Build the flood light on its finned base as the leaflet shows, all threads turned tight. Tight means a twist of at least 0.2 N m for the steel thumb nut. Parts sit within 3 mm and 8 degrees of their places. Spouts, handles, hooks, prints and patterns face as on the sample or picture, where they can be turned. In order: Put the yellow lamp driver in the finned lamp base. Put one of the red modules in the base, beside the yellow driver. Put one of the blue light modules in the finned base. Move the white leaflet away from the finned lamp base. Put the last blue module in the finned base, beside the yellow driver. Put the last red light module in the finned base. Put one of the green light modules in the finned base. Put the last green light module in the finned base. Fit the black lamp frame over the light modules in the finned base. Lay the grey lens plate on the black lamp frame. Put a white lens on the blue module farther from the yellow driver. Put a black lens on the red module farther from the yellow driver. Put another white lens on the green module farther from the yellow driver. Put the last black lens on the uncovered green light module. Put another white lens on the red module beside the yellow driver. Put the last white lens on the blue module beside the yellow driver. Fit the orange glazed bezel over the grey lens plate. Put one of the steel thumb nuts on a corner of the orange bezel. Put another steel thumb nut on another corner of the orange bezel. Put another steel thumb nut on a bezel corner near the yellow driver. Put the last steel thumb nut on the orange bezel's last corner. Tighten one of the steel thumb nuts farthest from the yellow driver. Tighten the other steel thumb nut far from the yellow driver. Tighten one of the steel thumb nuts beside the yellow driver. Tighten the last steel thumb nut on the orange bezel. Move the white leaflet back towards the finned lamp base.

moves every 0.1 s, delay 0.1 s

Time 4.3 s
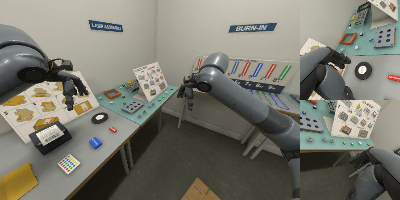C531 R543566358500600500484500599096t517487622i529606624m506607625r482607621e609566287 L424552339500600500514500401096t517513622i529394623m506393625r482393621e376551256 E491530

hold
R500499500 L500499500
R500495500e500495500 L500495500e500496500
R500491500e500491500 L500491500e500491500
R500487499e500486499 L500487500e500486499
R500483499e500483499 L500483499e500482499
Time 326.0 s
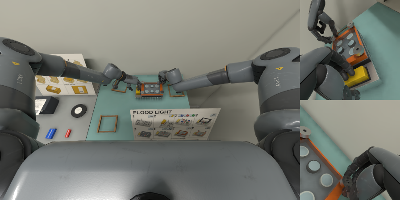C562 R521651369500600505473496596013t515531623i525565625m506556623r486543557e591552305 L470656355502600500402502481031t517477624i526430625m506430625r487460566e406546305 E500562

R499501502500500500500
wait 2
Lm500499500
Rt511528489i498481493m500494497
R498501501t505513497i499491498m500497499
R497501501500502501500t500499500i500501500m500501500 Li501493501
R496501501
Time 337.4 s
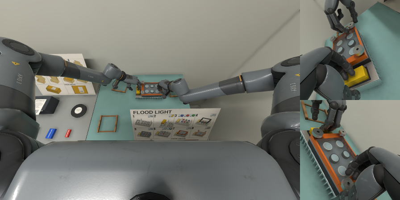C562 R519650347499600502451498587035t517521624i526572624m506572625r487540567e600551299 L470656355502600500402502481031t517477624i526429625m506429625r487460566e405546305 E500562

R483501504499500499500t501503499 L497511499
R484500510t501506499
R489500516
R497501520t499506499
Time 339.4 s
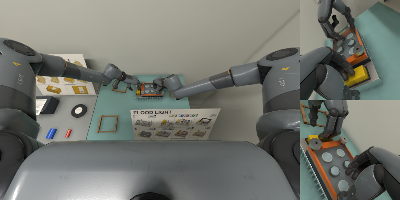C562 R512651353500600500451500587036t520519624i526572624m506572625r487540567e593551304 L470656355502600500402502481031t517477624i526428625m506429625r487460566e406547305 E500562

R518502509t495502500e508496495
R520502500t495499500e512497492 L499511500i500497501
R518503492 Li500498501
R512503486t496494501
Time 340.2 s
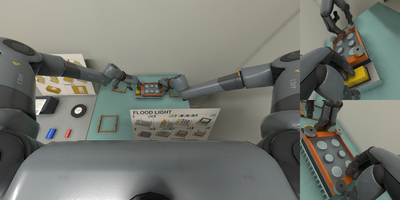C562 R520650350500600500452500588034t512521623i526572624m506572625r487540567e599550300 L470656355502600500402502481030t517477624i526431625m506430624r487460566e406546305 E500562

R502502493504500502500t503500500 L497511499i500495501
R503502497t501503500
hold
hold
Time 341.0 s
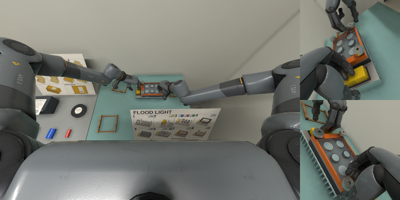C562 R520651346498600505452495587035t516521624i526572624m506572625r487540567e603553296 L470656355502600500402502481031t517477624i526429624m506429624r487460566e406546305 E500562

R501500503499448500500
R500500502499447500500
R499500503499447500500e475494520 Li500496502
R499501503499447500500 Lm500500501
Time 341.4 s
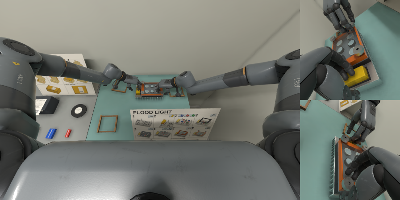C562 R520650346495600502406495535034t516521624i526572624m506572624r487540567e599546300 L470656355502600500402502481031t517477624i526429624m506429624r487460566e406546305 E500562

R501502502499447499500
R500501502499447499500
R499501503499447499500
R498501503499447498500 Lm500500499
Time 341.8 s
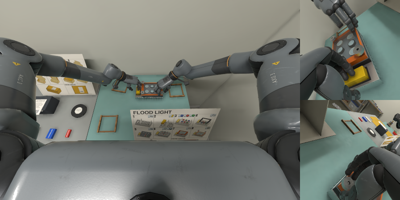C562 R520651346495600498409495458034t516522624i526572624m506571624r487540567e584549309 L470656355502600500402502481031t517477624i526430625m506429625r487460566e406546305 E500562

R498501502499447498500 Li500495501
R498501502499450499500
R499501502499469499500 Li500495501
hold
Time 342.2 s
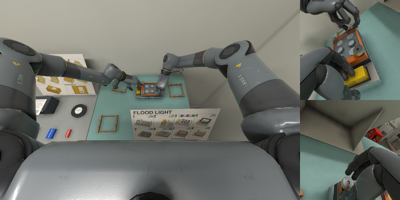C562 R521651346498600495465495407033t517522624i526572624m506571624r487540567e564555315 L470656355502600500402502481031t517477624i526430625m506430624r487460566e406546305 E500562

R500502502500498499500 Lm500500501
R500502502500499500500
Li500495500
R500502501t500503500i500498500m500497500
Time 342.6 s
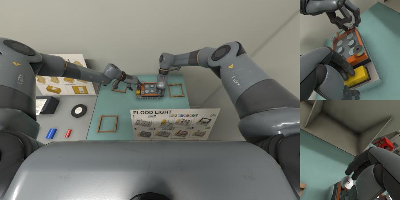C562 R520651347499600495474495404033t517522624i526572624m506571624r487540567e561555315 L470656356502600500402502481031t517477624i526430625m506429625r487460566e406547305 E500562

R501503501t500505500i500496500m500495500
R501503500i500496500m500495500
Rt501506500i500496500m500495500
Rt501506500i500496500m500495500
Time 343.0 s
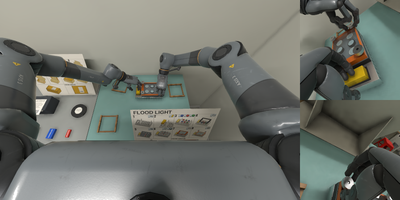C562 R521651346499600496474496403026t516525624i525568624m506567625r487540567e561555315 L470656355502600500402502481031t517477624i526429624m506430624r487460566e406547305 E500562

Ri500496500m500495500
Rt500506499i500496500m500495500 Li500495502
Rt501507498i500498499m500498499
R500504501t502519494i499493497m500493496r500500498
Rt503530489i499487496m500488494r500500497
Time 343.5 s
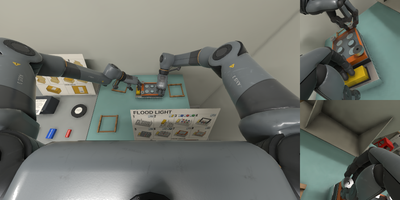C562 R521651346499600496474496403020t517527624i525565624m506563625r487540567e561555315 L470656356502600500402502481031t517477624i526429625m506429625r487460566e406547305 E500562

R500503500499501500500t504532487i499485495m500486493
R500503500499508500500r500500497
R500503500499515500500m500486494r500500497
R500503500499518501500
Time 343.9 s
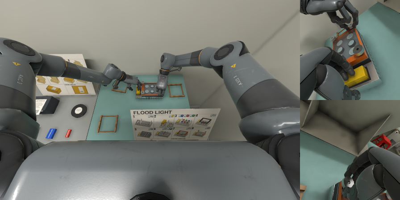C562 R521651346499600496467496406017t514530623i525564624m506562624r487540563e563555315 L470656355502600500402502481031t517477624i526429625m506429625r487460566e406546305 E500562

R500503500499518501500r500500497
R500503500499514500500
R499502500499510500500t509531488m500485493r500500497
R499502501499508500500
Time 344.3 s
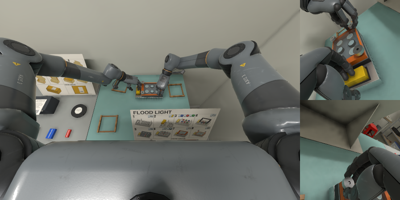C562 R521651346498600496447495415016t512530623i525563624m506563624r487540560e569554314 L470656355502600500402502481031t517477624i526430625m506430625r487460566e406547305 E500562

R500502500500507500500
R500502500500507501500t509531487r500501499
R500502500499507501500
R500502500499512500500
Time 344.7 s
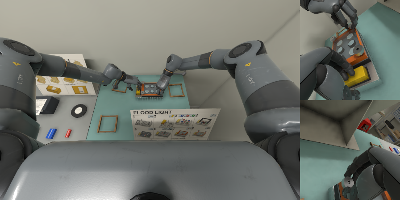C562 R521651346497600496439495421016t515530623i525563624m506561624r487541558e572553313 L470656355502600500402502481031t517477624i526430625m506430625r487460566e406546305 E500562

R500502500499517500500i499486495r500501499 Lm500499500
R500502500500519500500
R500502500500518500500
R500502500499514501500
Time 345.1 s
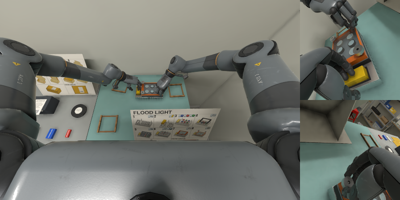C562 R521651346497600497422496438016t515530623i525564624m506561624r487542557e578552311 L470656355502600500402502481031t517477624i526429625m506429625r487460566e406546305 E500562

R500502500499509501500
R500502500499507500500
R500502500499507500500
R500502499500507500500t509531488r500501500
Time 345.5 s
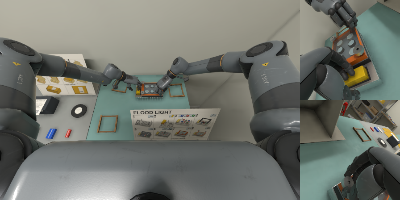C562 R521651346496600497414495449016t515530623i525564624m506561624r487542557e582551310 L470656355502600500402502481031t517477624i526429625m506429625r487460566e406546305 E500562

R500502499500507500500 Lm500501500
R500502500499506501500
R500502500499506501500
R500502499499507500500
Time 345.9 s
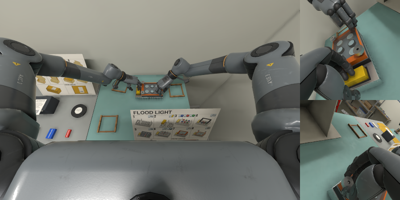C562 R521651346496600498410495457016t516530623i525564624m506561624r486543557e585551309 L470656355502600500402502481031t517477624i526429625m506430625r487460566e406546305 E500562

R500502499499507500500
R500502499500507500500
R500502499500507500500
R500502499499507500500 Li500495501
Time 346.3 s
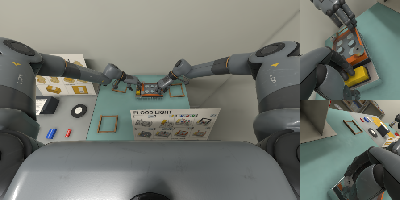C562 R521651346496600499406496466016t516530623i525564624m506561624r486543557e587550307 L470656355502600500402502481031t517477624i526429625m506430625r487460566e406546305 E500562

R500502500499506501500
R500502499499506501500
R500502499499507500500
R500502499499507500500 Lm500499500
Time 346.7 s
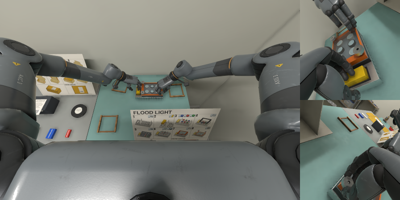C562 R521651346495600499403495474016t516530623i525564624m506561624r486543557e589550306 L470656355502600500402502481031t517477624i526429625m506430625r487460566e406546305 E500562

R500502499500508500500
R500502499500512500500
R500502499499516501500
R500502499499514501500
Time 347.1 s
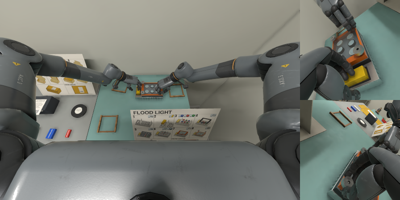C562 R521651346496600500401496489016t516530623i525564624m506561624r486543557e592549305 L470656355502600500402502481031t517477624i526429625m506429624r487460566e406546305 E500562

R499502499499510500500
R499502500499507500500
R499502500500507501500t510531487i499485495
R499502499500507501500
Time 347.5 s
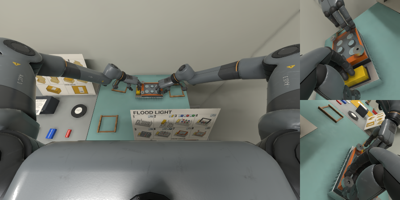C562 R521651346495600500400495502016t515530623i525564624m506561624r486543557e595548303 L470656355502600500402502481031t517477624i526429625m506429624r487460566e406546305 E500562

R499502499499507500500
R500501502500498500500
hold
hold
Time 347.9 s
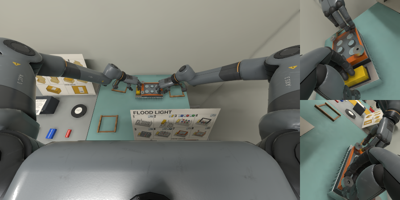C562 R521651346495600501400495504016t516530623i525564624m506561624r486543557e596548302 L470656355502600500402502481031t517477624i526429625m506429624r487460566e406546305 E500562

hold
Lm500501500
R499501501499503500500
R499501501499507500500
R499501501500510500500
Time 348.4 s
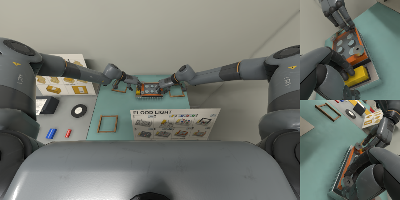C562 R521651346495600500400495506016t516530623i525564624m506561624r486543557e596548302 L470656355502600500402502481031t517477624i526429625m506430624r487460566e406546305 E500562

R499501501500512500500
R499501500500510501500i498483494m500490495
R499501500500506501500 Lm500499500
hold
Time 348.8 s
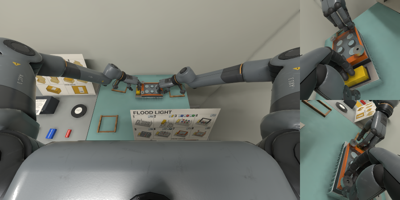C562 R521651346495600502402495520015t516531623i525565624m506558623r486543557e598548301 L470656355502600500402502481031t517477624i526429625m506430624r487460566e406546305 E500562

hold
R499501501500500500500
hold
hold
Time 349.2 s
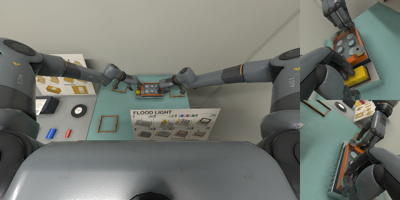C562 R521651346495600502402495520015t516531623i525565624m506558623r486543557e598548301 L470656355502600500402502481031t517477624i526429625m506429624r487460566e406546305 E500562

hold
Rt508522493i499487496m500494498
R499501501499501500500t502507498i500496499m500498499
R499501500499502500500t500499500i500501500m500501500
Rt500499500i500501500
Rt501499500i500502500m500502500
R499501501t501498500i500502500m500502500
